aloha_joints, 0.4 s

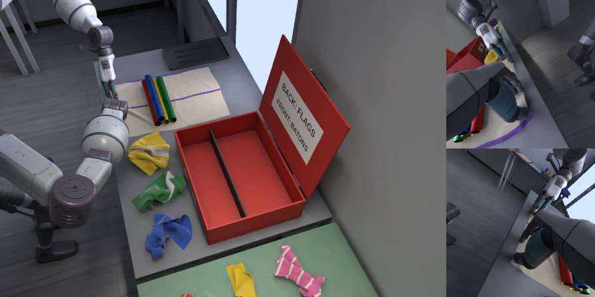R joints 101 54 -95 125 85 -44 -25, 510 -53 21, 1 3 -100, 0 100 3, 17, tips 22 33 152, 23 86 155, 9 55 90. L joints 124 64 -121 122 107 -37 -49, 519 178 20, 0 -1 -100, 1 100 -1, 47, tips 21 -25 153, 29 -92 154, 6 -92 155. Torso joints 406. Base. Camera 584 -1239 1254, 20 59 -78, 95 -32 0
[2.159, 1.119, -2.105, 2.137, 1.859, -0.643, -0.862, 0.39, 0.021, -0.025, 0.153, 0.029, -0.092, 0.154, 0.006, -0.092, 0.155, 1.769, 0.946, -1.658, 2.178, 1.478, -0.765, -0.431, 0.14, 0.022, 0.033, 0.152, 0.023, 0.086, 0.155, 0.009, 0.055, 0.090, 0.406, 0.000, 0.000, 0.000]

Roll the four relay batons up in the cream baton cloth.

[2.153, 1.110, -2.105, 2.135, 1.855, -0.636, -0.856, 0.36, 0.021, -0.028, 0.153, 0.030, -0.089, 0.154, 0.006, -0.089, 0.154, 1.767, 0.937, -1.657, 2.174, 1.474, -0.765, -0.426, 0.13, 0.022, 0.034, 0.153, 0.023, 0.083, 0.154, 0.009, 0.055, 0.092, 0.406, 0.000, 0.000, 0.000]
